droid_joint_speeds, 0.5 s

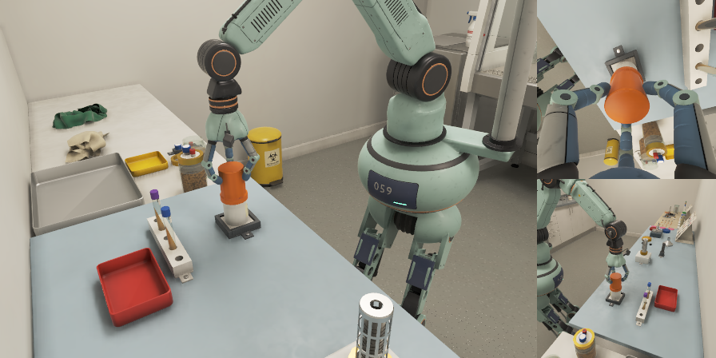R joints 24 27 96 4 51 44, 465 -202 142, 0 1 -100, 34 -94 -1, 52, tips 0 -34 146, 30 17 146, -30 17 146. Torso joints 290. Base. Camera 1002 417 554, -64 -61 -47, -66 75 -5

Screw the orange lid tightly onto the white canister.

[0.00, 0.00, 0.00, 0.00, 0.00, 2.02, 0.74, 0.000, 0.000, 0.000, 0.000, 0.000, 0.000, 0.000, 0.000, 0.000, 0.000, 0.000, 0.000, 0.000]
